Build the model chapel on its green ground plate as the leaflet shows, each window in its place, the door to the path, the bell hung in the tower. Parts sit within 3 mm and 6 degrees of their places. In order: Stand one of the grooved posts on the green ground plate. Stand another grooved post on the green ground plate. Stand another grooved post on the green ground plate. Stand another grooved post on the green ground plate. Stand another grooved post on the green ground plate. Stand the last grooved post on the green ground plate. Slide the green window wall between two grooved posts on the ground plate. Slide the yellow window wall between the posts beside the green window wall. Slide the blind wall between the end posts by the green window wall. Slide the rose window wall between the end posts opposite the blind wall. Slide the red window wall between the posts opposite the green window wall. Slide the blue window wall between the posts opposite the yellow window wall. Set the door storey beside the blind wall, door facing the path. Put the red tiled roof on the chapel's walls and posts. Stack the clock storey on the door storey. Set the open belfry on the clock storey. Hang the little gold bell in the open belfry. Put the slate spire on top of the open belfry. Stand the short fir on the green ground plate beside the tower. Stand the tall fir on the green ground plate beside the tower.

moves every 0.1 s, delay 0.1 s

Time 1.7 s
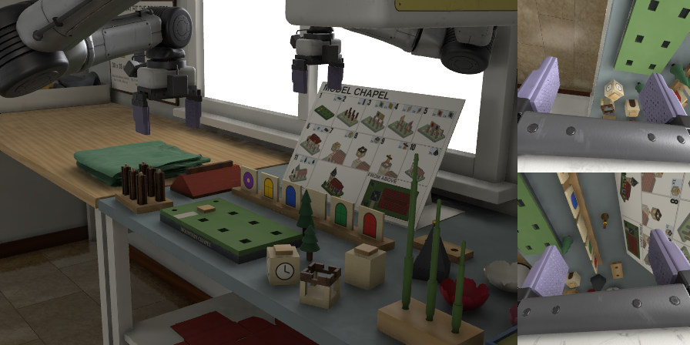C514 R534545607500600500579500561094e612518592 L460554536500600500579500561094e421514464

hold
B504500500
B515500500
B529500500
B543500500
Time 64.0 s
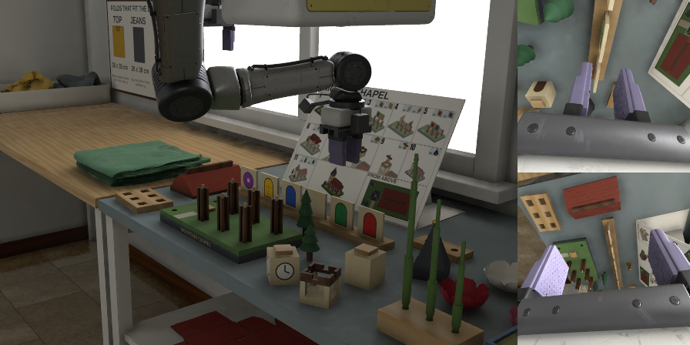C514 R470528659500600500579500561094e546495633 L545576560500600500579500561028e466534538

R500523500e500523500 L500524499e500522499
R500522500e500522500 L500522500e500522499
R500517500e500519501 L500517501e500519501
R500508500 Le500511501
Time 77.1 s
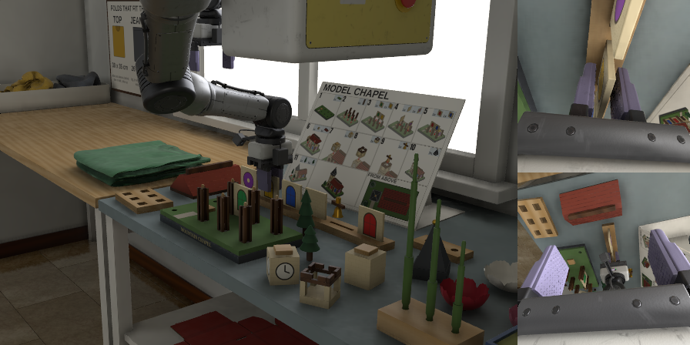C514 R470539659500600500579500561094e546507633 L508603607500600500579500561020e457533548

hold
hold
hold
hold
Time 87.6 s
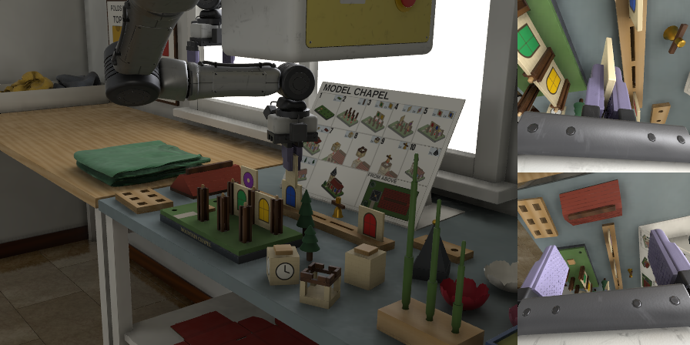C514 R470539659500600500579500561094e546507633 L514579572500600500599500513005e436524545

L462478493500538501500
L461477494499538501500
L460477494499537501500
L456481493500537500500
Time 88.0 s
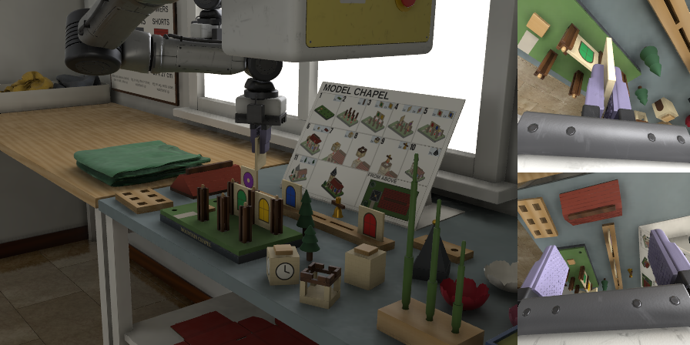C514 R470539659500600500579500561094e546507633 L498569569500600500591500458005e420510542

L454489491500535500500
L464508493499526500500
L479525496499516500500
L492527499500508500500e499508495
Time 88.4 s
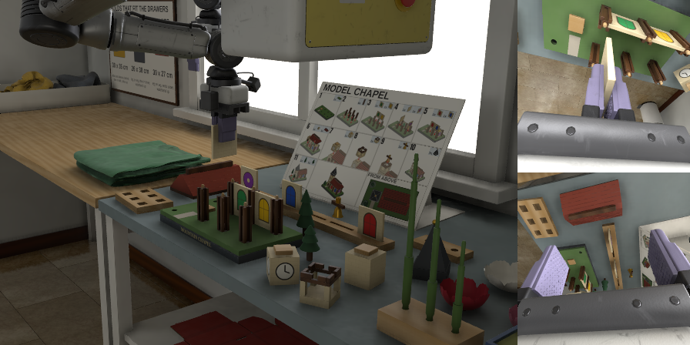C514 R470539659500600500579500561094e546507633 L481569566500600500564500423005e409504534

L498518500
L499509500
hold
hold
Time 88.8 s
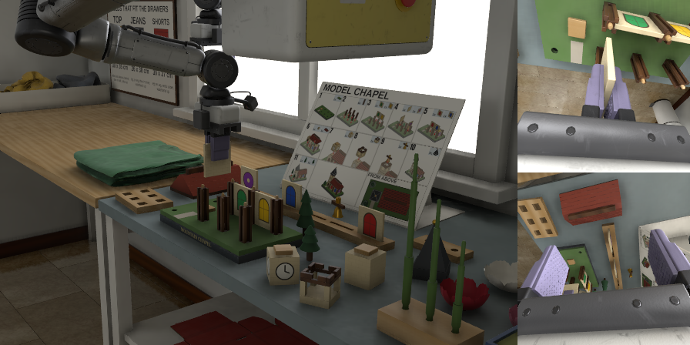C514 R470539659500600500579500561094e546507633 L480575566500600500561500420005e409506533

hold
L501507501
L501514501
L501513500
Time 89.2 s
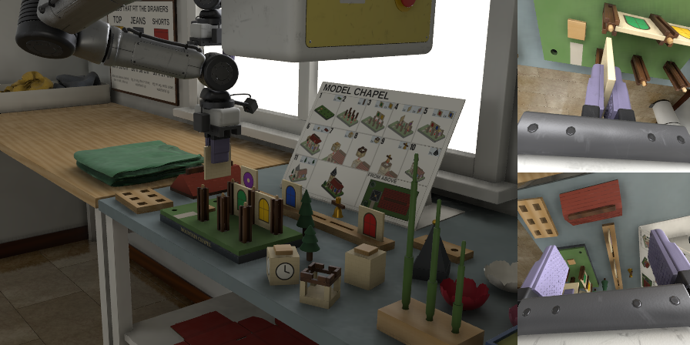C514 R470539659500600500579500561094e546507633 L480577566500600500561500421005e409507533

L500509500
L499507500
L500506500
L500504500
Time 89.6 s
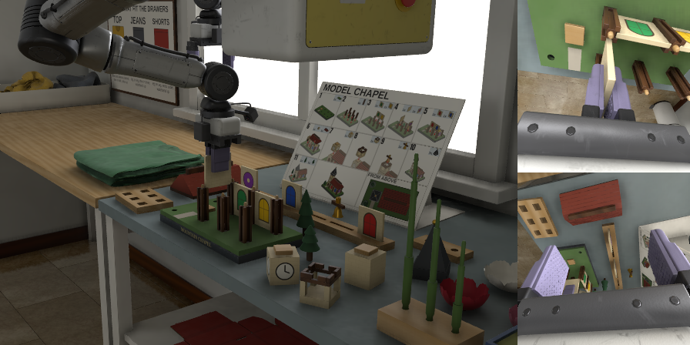C514 R470539659500600500579500561094e546507633 L480582566500600500561500421005e410510533

hold
L500500500
hold
L500501500
L500507500
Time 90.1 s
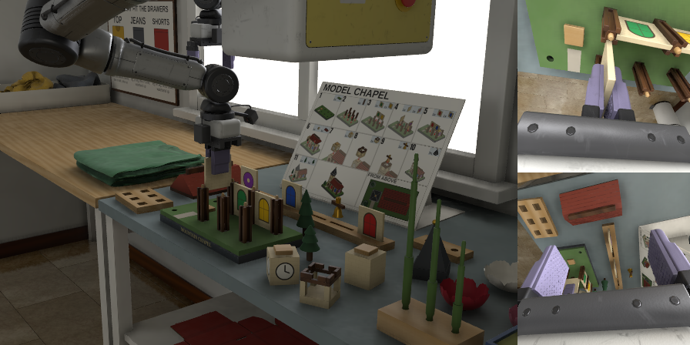C514 R470539659500600500579500561094e546507633 L480582566500600500561500421005e410510533

L500514500
L501520500
L500524500
L500524500
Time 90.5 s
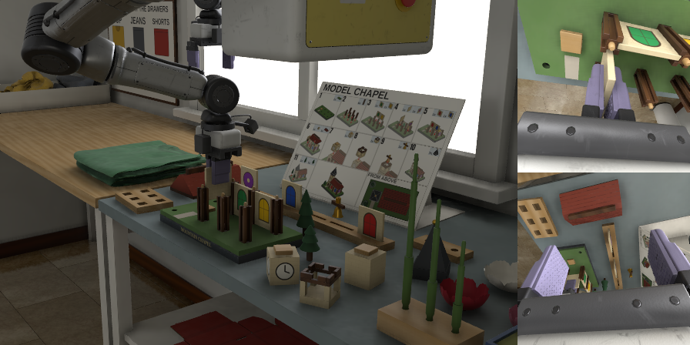C514 R470539659500600500579500561094e546507633 L481589566500600500561500421005e412513532

L500522500
L500516500
L500510500
L500505500
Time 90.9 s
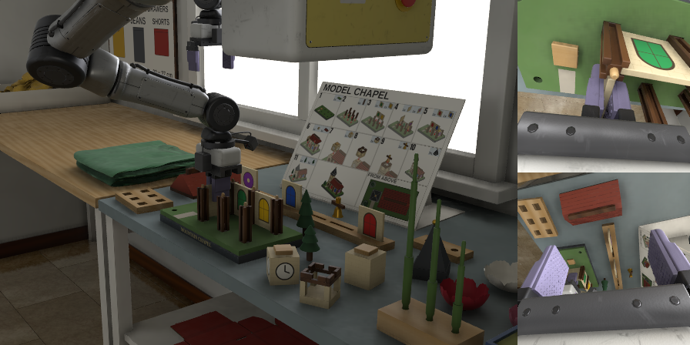C514 R470539659500600500579500561094e546507633 L480598566500600500561500421005e414519531

hold
hold
L500500500
hold
hold
hold
L500500500500500500512
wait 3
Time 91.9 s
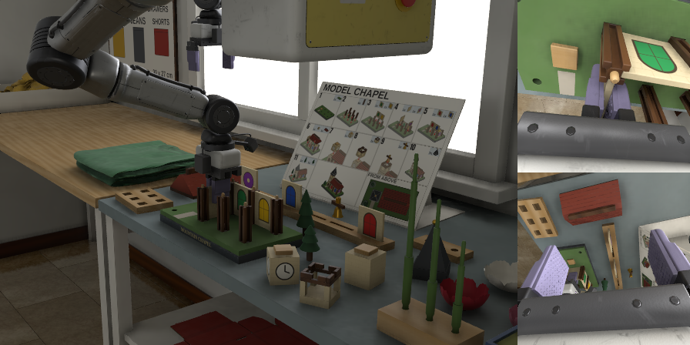C514 R470539659500600500579500561094e546507633 L480598566500600500561500421009e414519531

hold
hold
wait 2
L500489500500500500503
L500477501500501500500
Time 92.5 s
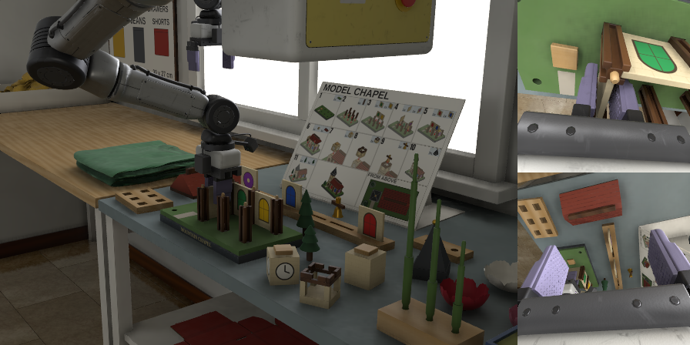C514 R470539659500600500579500561094e546507633 L480598566500600500561500421017e414519531

L501464504500504500500
L503458510500508501500
L507469527500518500500
L511486542500529500500
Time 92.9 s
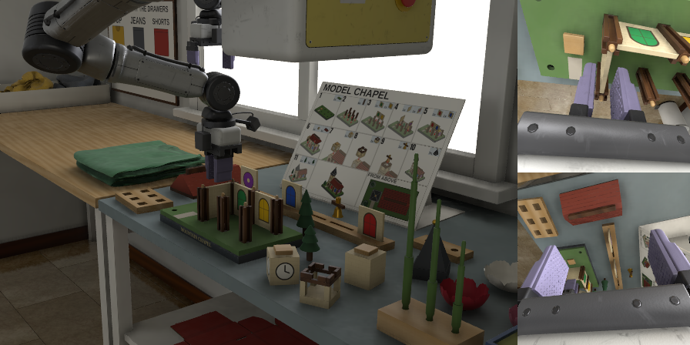C514 R470539659500600500579500561094e546507633 L481582570499600501553501415020e413509536

L514498547500535500500
L513504545500536500500
L511506541500536500500e529492525
L511506540500537500500
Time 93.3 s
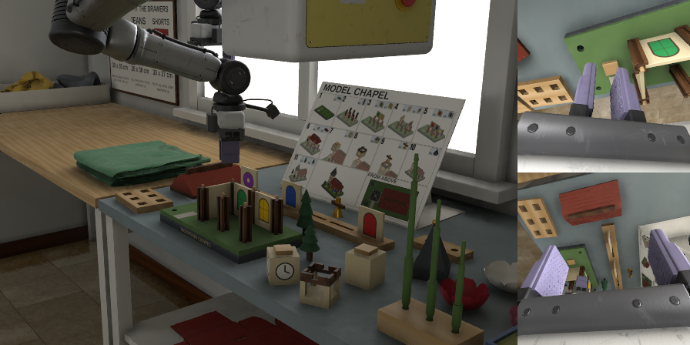C514 R470539659500600500579500561094e546507633 L486582589500600500505500400020e425505548

L511506541500537500500
L512506542500537500500
L512507544500537500500
L512508545501535500500
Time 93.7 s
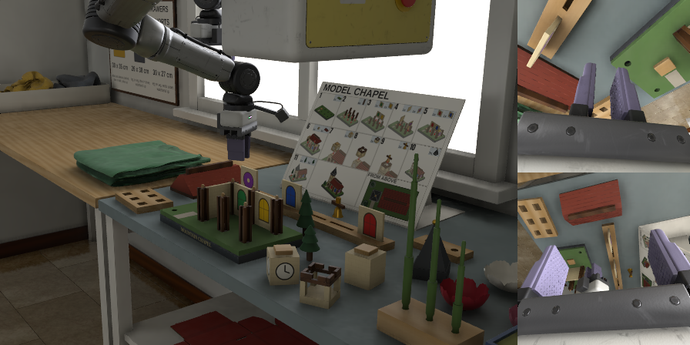C514 R470539659500600500579500561094e546507633 L491584607500600499452499412020e440505556

L511512540501529500500
L509516532500522500500
L505517518500513500500
L502515506
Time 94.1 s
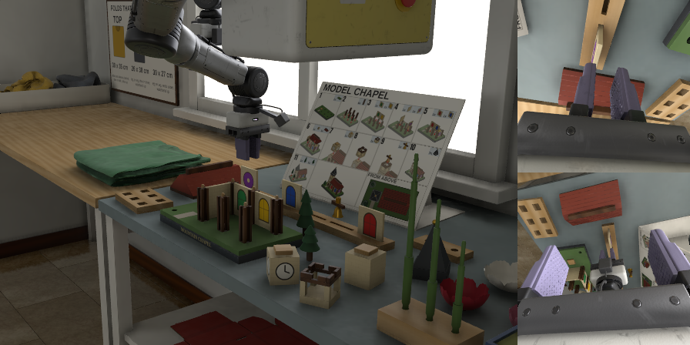C514 R470539659500600500579500561094e546507633 L496589623500600499422500437020e456511560

L499510501
L499504500
hold
hold
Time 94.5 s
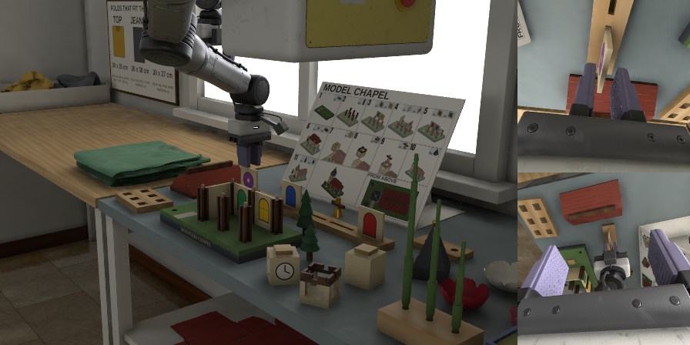C514 R470539659500600500579500561094e546507633 L496593623500600500421500439020e458513559

L499507500
L499514500
L500519499500501500500
L501520499
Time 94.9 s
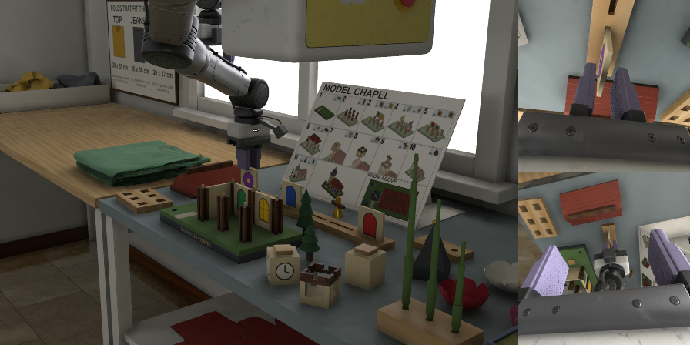C514 R470539659500600500579500561094e546507633 L495596623500600500421500439020e460516559

L500517500
L500512500
L500506500
hold
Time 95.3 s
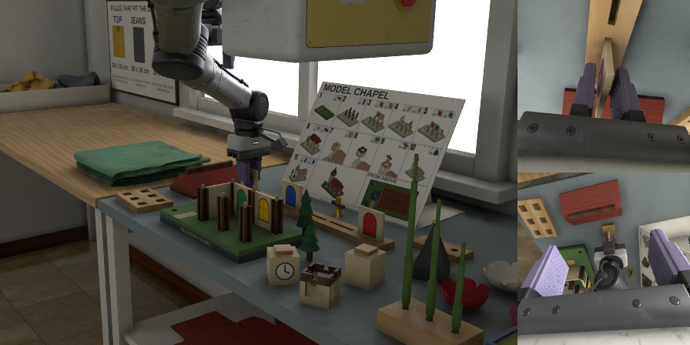C514 R470539659500600500579500561094e546507633 L495603623500600500421500439020e464520558

hold
L500500500500500500480
hold
L500500500
hold
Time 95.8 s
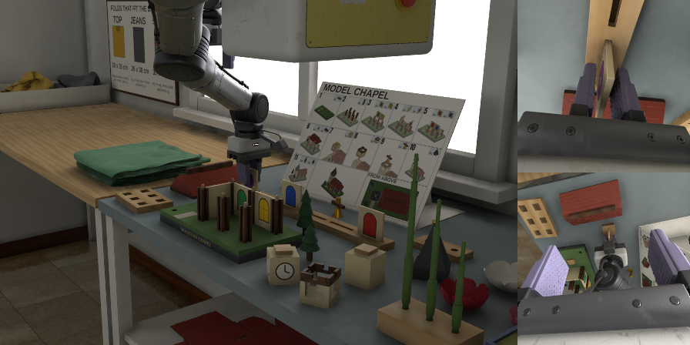C514 R470539659500600500579500561094e546507633 L495603623500600500421500439014e464520558

hold
hold
hold
hold
L500491500e493490503
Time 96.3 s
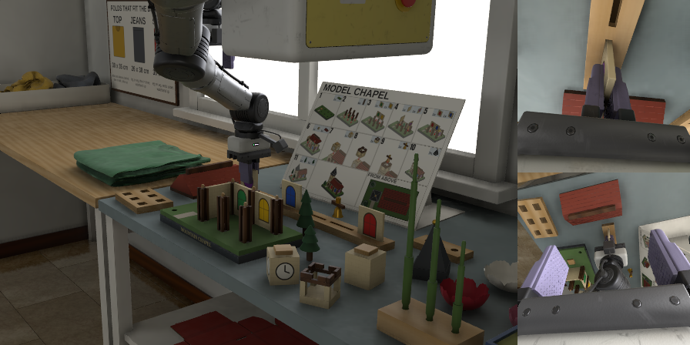C514 R470539659500600500579500561094e546507633 L495603623500600500421500439005e464520558

L500480500
L499466499500498500500
L499458494500495500500
L497456483500486500500
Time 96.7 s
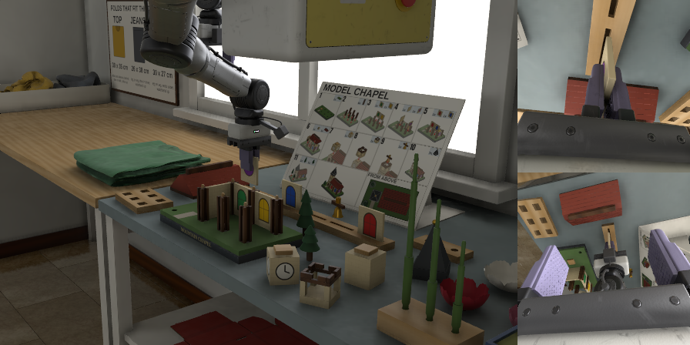C514 R470539659500600500579500561094e546507633 L496590622500600501423500437005e454510560

L496460471499477500500e457468496
L494471459499471500500
L494482451499467500500
L494489449499464499500
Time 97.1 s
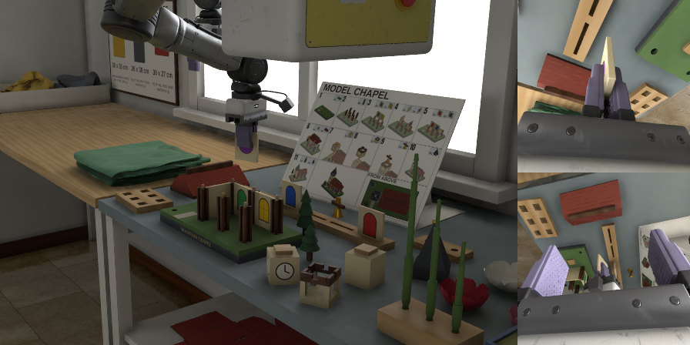C514 R470539659500600500579500561094e546507633 L494578609499600501448500415005e441501558

L494492450499463499500
L494494452499463500500
L494494452500463500500
L494494449500463500500e475503481
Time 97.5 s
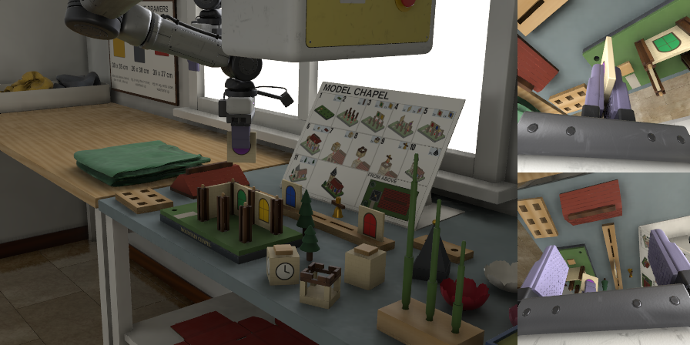C514 R470539659500600500579500561094e546507633 L491573585500600501506501400005e423500548

L493494447499465500500
L493493449499468500500
L494494452499473500500
L496495461499480500500
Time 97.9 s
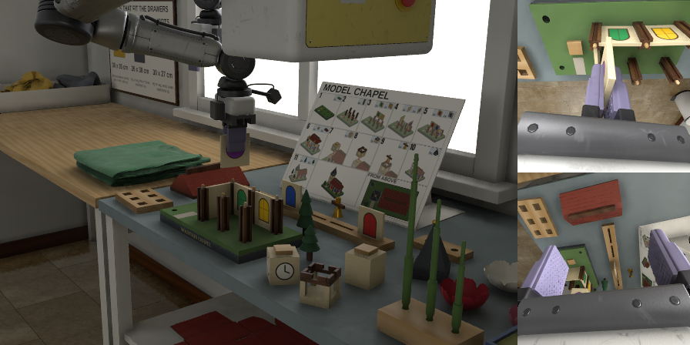C514 R470539659500600500579500561094e546507633 L488570564500600500551500414005e413502539

L497497472500488500500
L499499486500495500500
hold
L500500500
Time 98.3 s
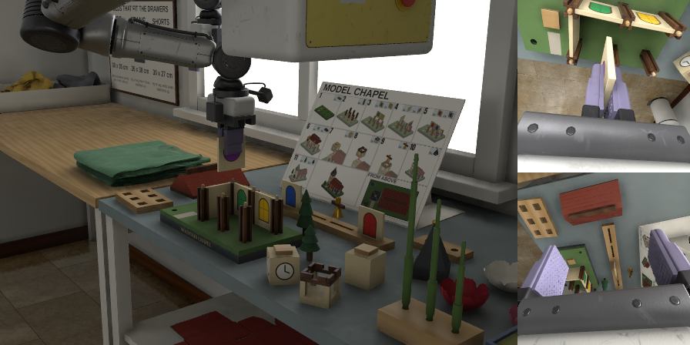C514 R470539659500600500579500561094e546507633 L488569556500600500560500420005e411504536

hold
B499500500
B490500500
B475500500
B460500499
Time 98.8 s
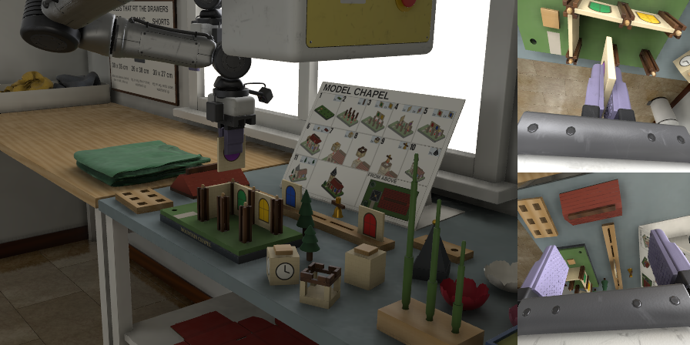C514 R471538658500600500579500561094e549507629 L488569555500600500560500420005e413504532

B452500499
B453500499
B462500500
B478500500
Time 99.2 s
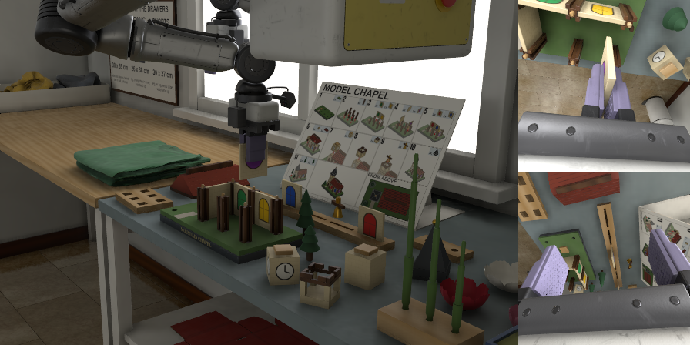C514 R485539641500600500579500561094e561507614 L502570538500600500559500420005e425504517

hold
hold
hold
hold
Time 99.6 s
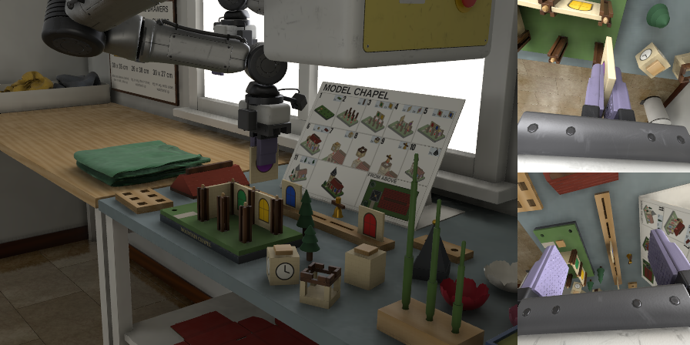C514 R486538640500600500579500561094e562507613 L503569537500600500559500420005e426504516

hold
hold
hold
L499506500
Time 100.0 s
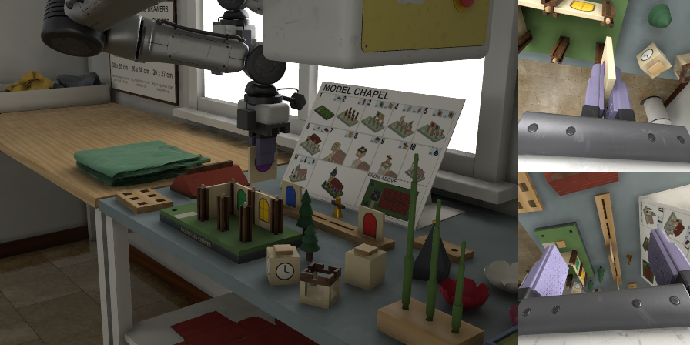C514 R486539640500600500579500561094e562507613 L503569536500600500559500420005e426504516

L499513500500499500500
L499514500
L500511500
L500506500
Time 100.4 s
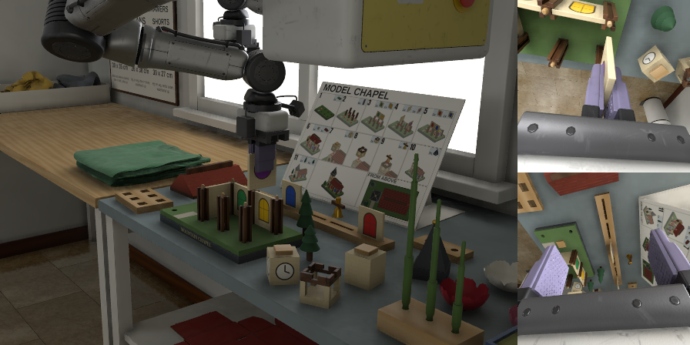C514 R486539639500600500579500561094e562507613 L503574536500600500560500420005e427507515

hold
hold
L500508500
L499515500
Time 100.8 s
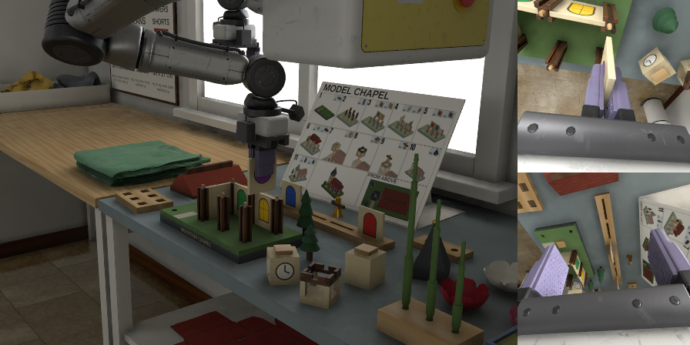C514 R486539639500600500579500561094e562507613 L503575536500600500560500420005e427508515

L500514500
L500509500500501500500
L500507501
L500506500
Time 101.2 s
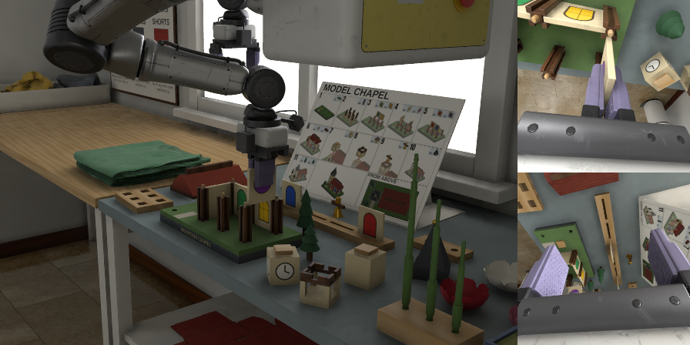C514 R486539639500600500579500561094e562507613 L503581536500600500559500420005e428511514

hold
L500501500
hold
L500500500
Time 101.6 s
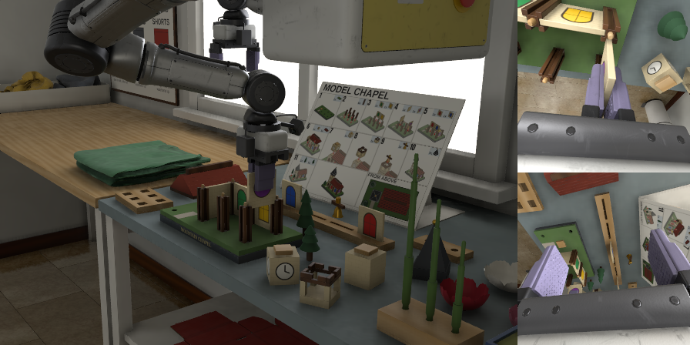C514 R486539639500600500579500561094e562507613 L503582536500600500559500420005e428512514

L500501500
L500507500
L500515500
L500521500
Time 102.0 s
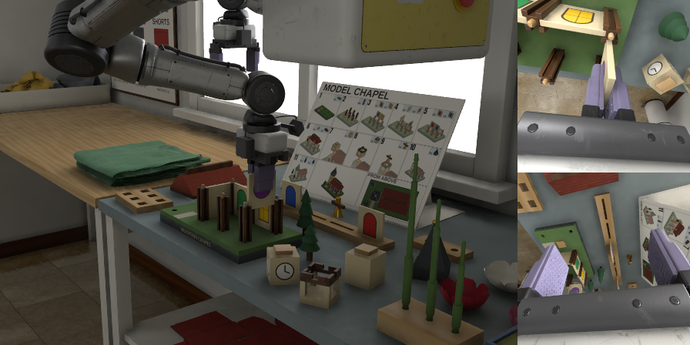C514 R486539639500600500579500561094e562507613 L503584536500600500559500420005e428514513

L500524500
L500524499
L500521500
L500515500
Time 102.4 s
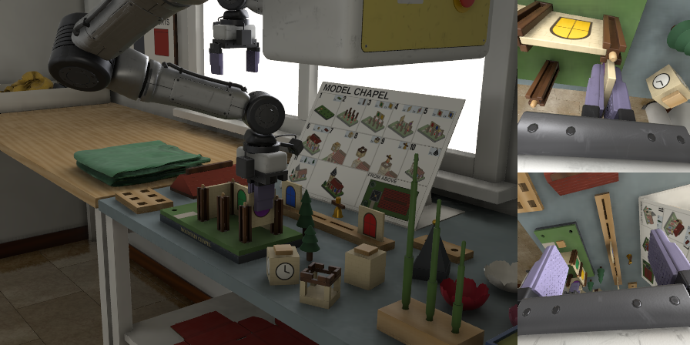C514 R486539639500600500579500561094e562507613 L503594536500600500559500420005e431520512

L500510500
L500505500
Le501498502
L500501500
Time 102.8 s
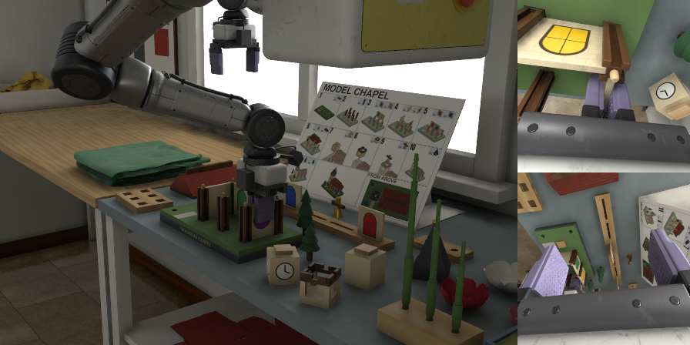C514 R486539639500600500579500561094e562507613 L503598536500600500559500420005e431521512

hold
L500500500
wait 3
L500500500500500500512
hold
hold
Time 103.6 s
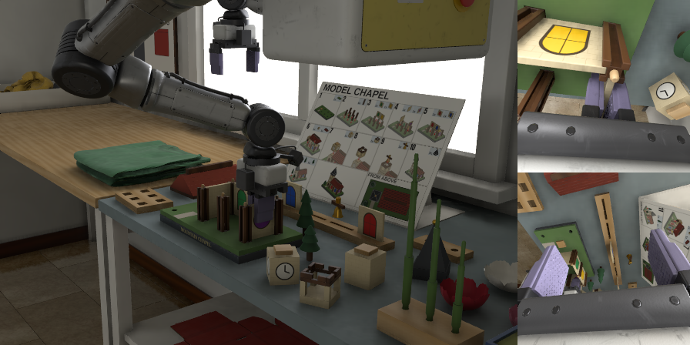C514 R486539639500600500579500561094e562507612 L503598536500600500559500420005e431520512

hold
hold
hold
hold
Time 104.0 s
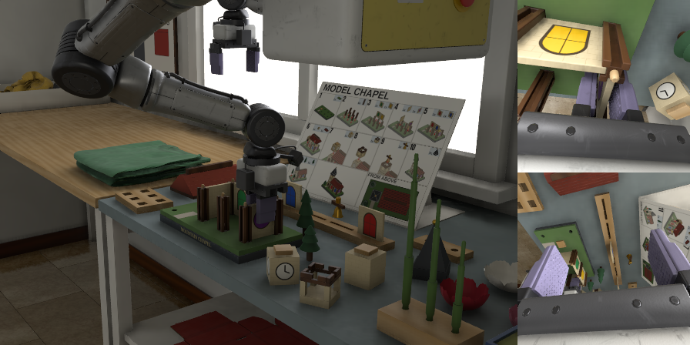C514 R486539639500600500579500561094e562507612 L503598536500600500559500420017e431520512

hold
L500490500500500500503
L500478500500499500500
L503464501500496500500
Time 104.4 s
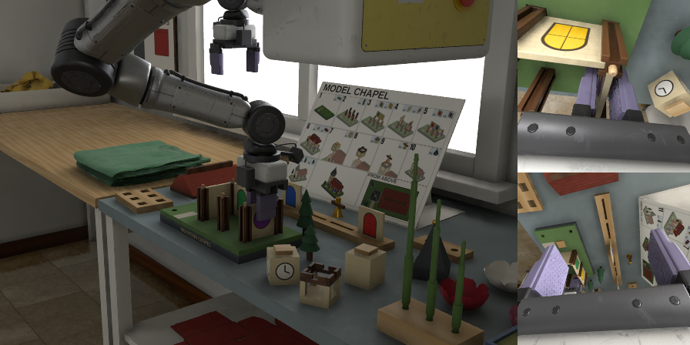C514 R486539639500600500579500561094e562507612 L503593536500600500560500420017e430518512

L510458502500491500500
L526469504500480500500
L541486506500470500500e529517517
L546499506499465500500e537526516
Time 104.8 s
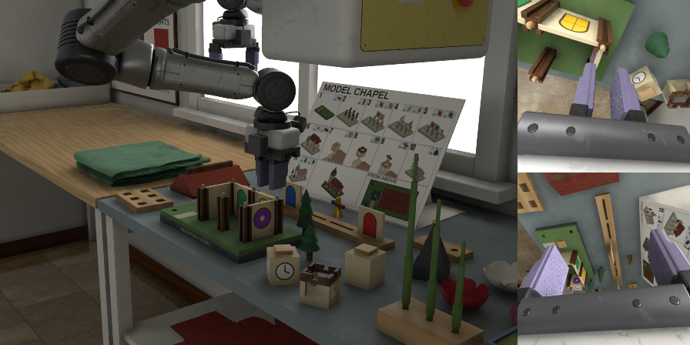C514 R486539639500600500579500561094e562507612 L513580538500600500580500439020e435518517

L543504506500464500500
L539506505500463500500
L538506505500463500500
L538506505500464500500
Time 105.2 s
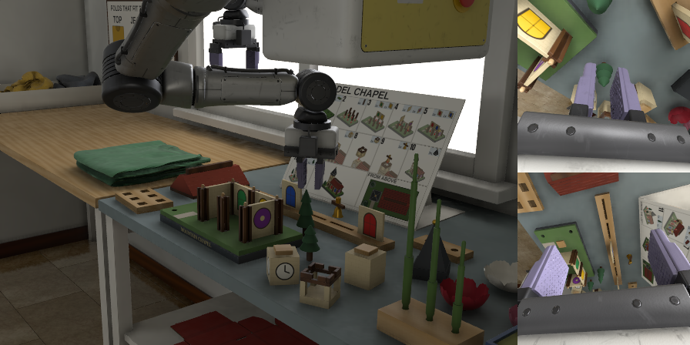C514 R486539639500600500579500561094e562507612 L530583540500600500599500490020e451531520

L539506505501464500500
L542506505501463500500e543523499
L543508505500465500500
L539512506500470500500
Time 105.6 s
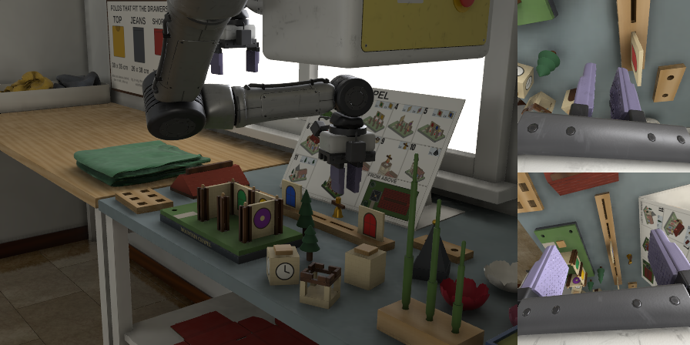C514 R486539639500600500579500561094e562507612 L548585543500600500591501542020e470542519

L531516504501477500500
L518516502501487500500
L506514501500495500500
L500509500
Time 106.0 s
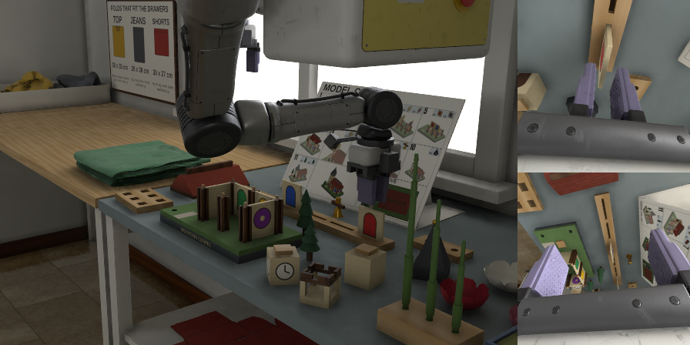C514 R486539639500600500579500561094e562507612 L557592544499600500579501561020e480547517

hold
L500500500
hold
L500501500
L500507500
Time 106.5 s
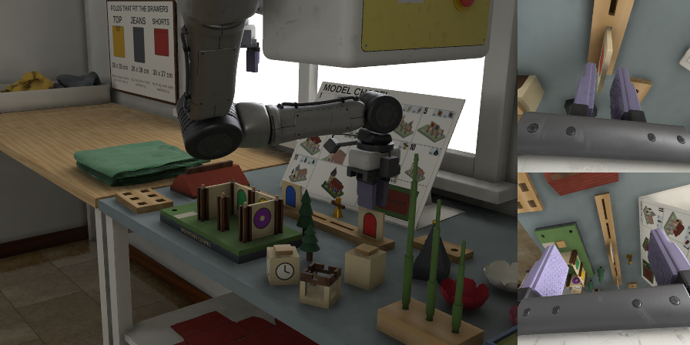C514 R486539639500600500579500561094e562507612 L557593544500600500579501561020e480547517

L501513499
L501518499
L500520500e501503497
L499516500
